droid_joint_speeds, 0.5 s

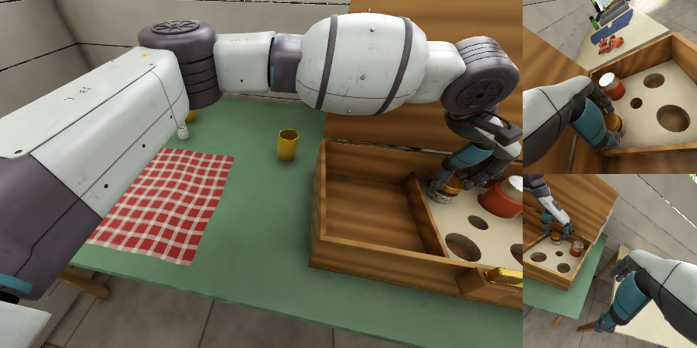R joints 135 116 -67 124 97 -82 12, 418 -595 279, 0 0 -100, 100 -4 0, 100, tips 21 -2 154, 30 118 154, 6 118 154. L joints 127 10 -90 94 80 -55 20, 677 -294 94, -1 0 -100, -38 92 0, 45, tips 21 -21 153, 30 -86 155, 5 -87 155. Torso joints 292. Base. Camera 252 24 442, 66 21 -72, 30 -95 0

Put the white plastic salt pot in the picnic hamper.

[0.00, -0.01, 0.00, 0.00, 0.00, 0.00, 0.00, 0.16, 0.000, 0.000, 0.000, 0.000, 0.000, 0.000, 0.000, 0.000, 0.000, 0.17, 0.22, 0.07, 0.33, 0.00, -0.14, 0.33, 0.49, 0.000, 0.003, 0.000, 0.000, -0.022, -0.001, 0.000, -0.020, 0.000, -0.001, 0.000, 0.000, 0.000]
